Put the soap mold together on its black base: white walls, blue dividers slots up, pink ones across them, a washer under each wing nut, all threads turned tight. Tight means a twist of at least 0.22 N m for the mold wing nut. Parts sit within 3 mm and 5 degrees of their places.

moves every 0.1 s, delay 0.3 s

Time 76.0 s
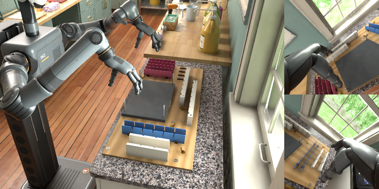C533 R491635480501600500597499475096t517487622i529606624m506607625r482607621e404630440 L514644594500600501403500526096t517513622i529394623m506393625r482393621e448641667

hold
B500500506
B500500520
R500500501 L500500501 B500500539
R501500503 L500500503 B500500555
B500500562
B500500560
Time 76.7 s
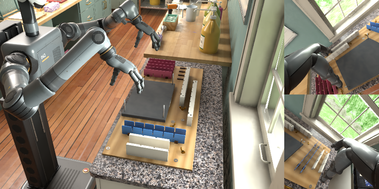C533 R494635484501600500598499478096t517487622i529606624m506607625r482607621e406630441 L513643598500600501403500523096t517513622i529394623m506393625r482393621e446641669

B500500550
L499499498 B500500533
B501500513
R499500496 L500500496 B509500500
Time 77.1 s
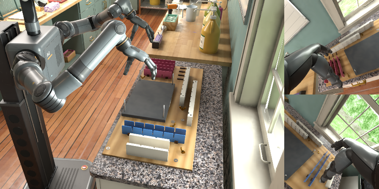C533 R506635509501600500600499495096t517487622i529606623m506607625r482607621e427630450 L505644625500600500400500505096t517513622i529394623m506393625r482393621e427641681

L501500497 B523500497
B538500498
R508504501 B547500500
B549500500
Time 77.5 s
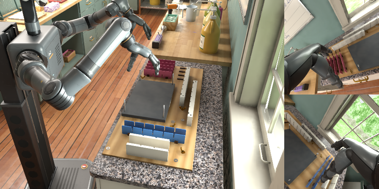C533 R509634514501600500600499499096t517487622i529606623m506607625r482607621e435630454 L503643630501600500400501501096t517513622i529394623m506393625r482393621e421641684

B544500500
B531500500
B516500500
hold
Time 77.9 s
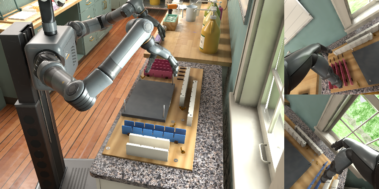C533 R531635514500600500600500499096t517487622i529606623m506607625r482607621e453630453 L525644629500600501400500501096t517513622i529394623m506393625r482393621e439641684

hold
hold
hold
hold
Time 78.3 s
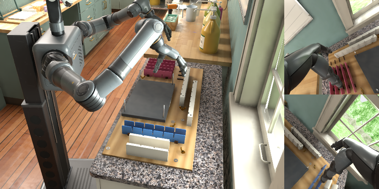C533 R536635513500600500600500499096t517487622i529606623m506607625r482607621e462630453 L531644629500600501400500502096t517513622i529394623m506393625r482393621e448641684

hold
hold
hold
hold
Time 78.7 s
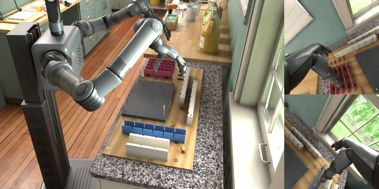C533 R537635514500600500600500499096t517487622i529606623m506607625r482607621e461630453 L531644629500600501400500502096t517513622i529394623m506393625r482393621e448641684

R510510509500501500500t500501501i500499501m500498500r500498500
R520520518500503500500t500507502i499493501m500493500r501493500
R527527526500504500500t500511502i499489501m500488500r501488500
R529529529500504500500t500514501i499486500m500488500r501488500
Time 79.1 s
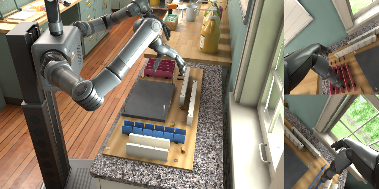C533 R536635514501600500600499499096t517487622i529606624m506607625r482607621e461630453 L530643629500600501400500502096t517513622i529394623m506393625r482393621e448641684

R530531530500505500500t500513500i499488500m500488500r501488500
R531531531500505499500t500510500i499488500m500488500r501488500
R531532531500505499500t500511500i499487500m500488500r501488500
R531532530500505499500t500513500i499488500m500488500r501488500
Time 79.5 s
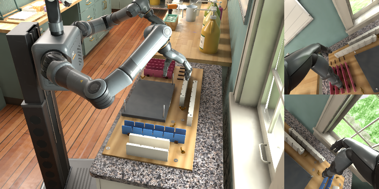C533 R548647525500600500600500493076t517501624i528592625m506594625r483594621e469633461 L530644629500600501400500502096t517513622i529394623m506393625r482393621e448641684

R531532530500505500500t500511500i500495500m500488500r501489500
R531531531500505499500t500508500i500495500m500495500r500495500e517510538
R531532531500505499500t500502500m500496500r500496500
R529533529500504499500t500498500i500499500m500499500
